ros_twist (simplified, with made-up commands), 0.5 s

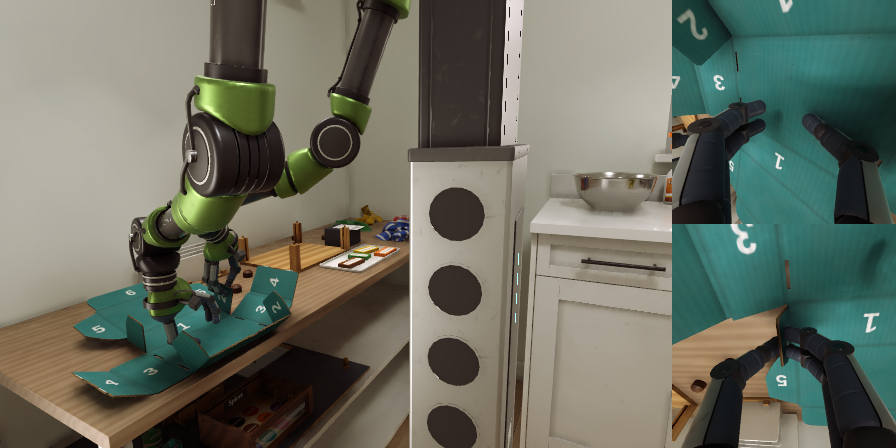R 501 -135 67, 14 -10 -99, 12 99 -9, 0, tips 0 -8 144, 12 7 146, -12 7 146. L 428 11 35, -7 -61 -79, 10 78 -61, 40, tips 0 29 146, 12 -28 147, -12 -28 147. Base. Camera -219 609 407, 46 -87 -18, -88 -47 -3

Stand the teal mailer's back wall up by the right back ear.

right_twist: {linear: {x: -0.063, y: 0.005, z: 0.000}, angular: {x: -0.03, y: -0.31, z: 0.00}}
right_gripper: {position: 0.001}
right_thumb: {thumb_x: 0.000, thumb_y: 0.000, thumb_z: 0.000}
right_index: {index_x: 0.000, index_y: 0.000, index_z: 0.000}
right_middle: {middle_x: 0.000, middle_y: 0.000, middle_z: 0.000}
left_twist: {linear: {x: 0.000, y: 0.000, z: 0.000}, angular: {x: 0.00, y: 0.00, z: 0.00}}
left_gripper: {position: 0.064}
left_thumb: {thumb_x: 0.000, thumb_y: 0.000, thumb_z: 0.000}
left_index: {index_x: 0.000, index_y: 0.000, index_z: 0.000}
left_middle: {middle_x: 0.000, middle_y: 0.000, middle_z: 0.000}
cmd_vel: {linear: {x: 0.000, y: 0.000}, angular: {z: 0.000}}
